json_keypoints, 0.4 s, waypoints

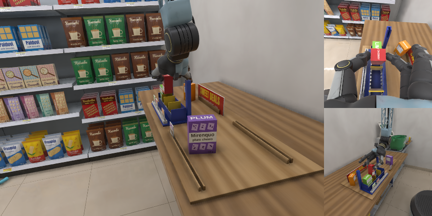R 707 261 966, 27 79 -55, 95 -32 2, 35, tips 0 -31 176, 30 98 175, 0 28 178, -30 95 176. Camera 303 -426 1126, 44 83 -36, 87 -49 -7
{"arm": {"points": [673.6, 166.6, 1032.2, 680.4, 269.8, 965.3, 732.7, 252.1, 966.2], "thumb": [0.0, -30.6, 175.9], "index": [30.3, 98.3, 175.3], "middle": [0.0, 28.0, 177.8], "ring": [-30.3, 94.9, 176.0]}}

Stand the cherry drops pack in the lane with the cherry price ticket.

{"arm": {"points": [671.4, 167.7, 1024.9, 687.2, 268.0, 957.8, 725.6, 254.6, 959.1], "thumb": [0.0, -25.8, 174.7], "index": [30.3, 98.6, 175.2], "middle": [0.0, 19.8, 175.7], "ring": [-30.3, 94.8, 176.0]}}
